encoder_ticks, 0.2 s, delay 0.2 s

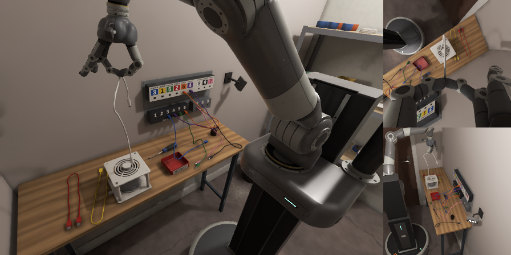R joints 9 43 -83 81 -97 -108 162, 394 -481 1351, 11 -4 -99, 82 -56 11, 0, tips 0 -14 158, 30 103 173, 0 4 162, -30 95 176. Torso joints 919. Base. Camera 568 162 1562, -52 -66 -55, -81 58 7
2147,2535,1108,2967,944,818,3891,0,0,-14,158,30,103,173,0,4,162,-30,95,176,919,0,0,2048

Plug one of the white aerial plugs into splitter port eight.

2137,2531,1033,3071,893,832,3874,0,0,5,144,30,108,170,0,-28,133,-30,94,176,919,0,0,2048
